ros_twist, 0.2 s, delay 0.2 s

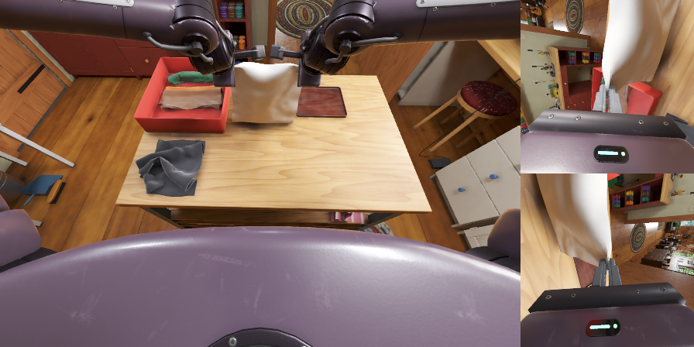R 616 -118 272, 77 3 -64, 64 -1 77, 5. L 616 86 272, 77 -3 -63, -63 -1 -77, 4. Base. Head 0 63. Camera 99 0 603, 46 0 -89, 0 -100 0

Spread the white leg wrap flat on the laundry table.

right_twist: {linear: {x: -0.109, y: 0.004, z: -0.106}, angular: {x: 0.04, y: 0.13, z: -0.01}}
right_gripper: {position: 0.004}
left_twist: {linear: {x: -0.109, y: 0.000, z: -0.106}, angular: {x: -0.01, y: 0.13, z: 0.01}}
left_gripper: {position: 0.004}
cmd_vel: {linear: {x: 0.000, y: 0.000}, angular: {z: 0.00}}
head: {pan: 0.00, tilt: 0.00}
